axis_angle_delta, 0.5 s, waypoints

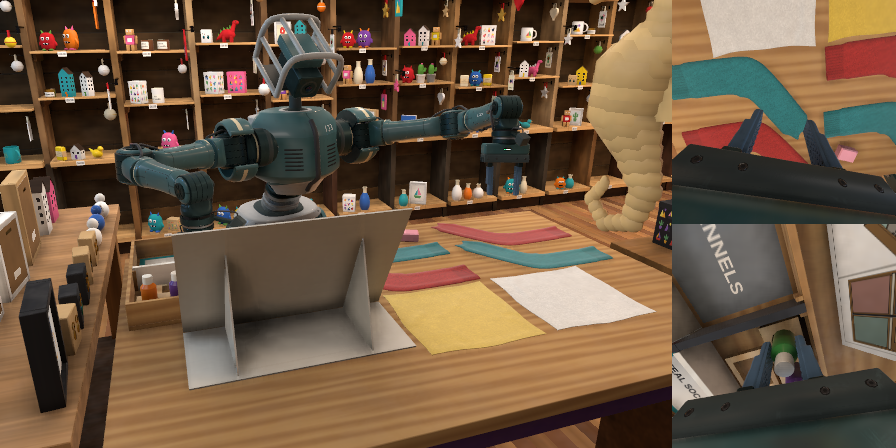R 463 -467 66, 0 1 -100, 94 -33 -1, 31. L 602 290 181, 14 -10 -99, -57 -82 0, 56. Base. Camera 1496 -788 560, -80 51 -33, 54 84 -1

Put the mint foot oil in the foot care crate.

right position: 0.0 0.0 -0.3; gripper: 2.5
left rotation: -0.58 -0.72 -0.38 0.4
base: 0.0 0.0 0.0
